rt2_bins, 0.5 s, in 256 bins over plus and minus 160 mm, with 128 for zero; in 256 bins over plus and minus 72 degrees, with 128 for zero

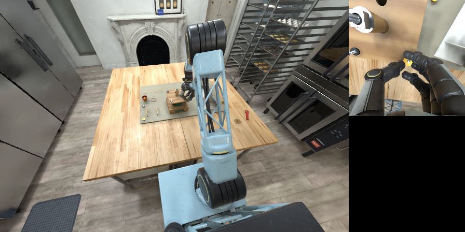R 761 -98 1088, 0 0 -100, 12 -99 0, 14, tips 0 -16 174, 30 -1 174, 0 21 178, -30 -3 172. Base. Camera 14 187 1792, 62 -14 -77, -22 -98 0

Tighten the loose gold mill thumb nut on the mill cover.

0 128 128 128 128 128 128 223 128 109 137 128 130 128 128 147 135 128 130 128 128 128 128
